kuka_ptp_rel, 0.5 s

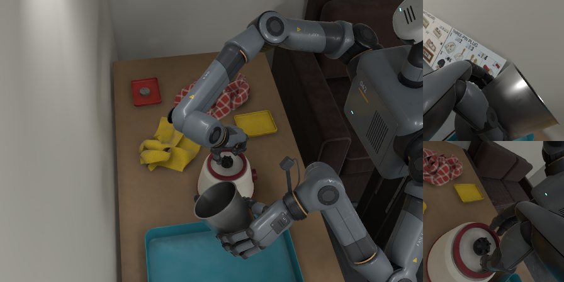R joints 108 30 -109 59 -46 112 11, 517 -40 193, 0 2 -100, -87 -50 -1, 49, tips 16 14 123, 26 79 124, 6 79 124, -13 40 66. L joints 26 39 -5 133 19 -94 101, 590 244 310, 61 -49 -62, -62 -78 1, 90, tips 16 24 117, 27 -83 125, 6 -82 126, -16 -83 122. Torso joints 590. Camera 769 745 1241, -16 -62 -77, -97 24 1

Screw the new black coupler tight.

R: PTP_REL {A1 11.53, A2 2.82, A3 -1.79, A4 19.43, A5 -21.85, A6 -10.95, A7 -42.73}
R: GRIP(47.9)
L: PTP_REL {A1 -0.07, A2 -0.02, A3 0.01, A4 -0.04, A5 -0.02, A6 0.09, A7 -0.03}
L: GRIP(75.1)
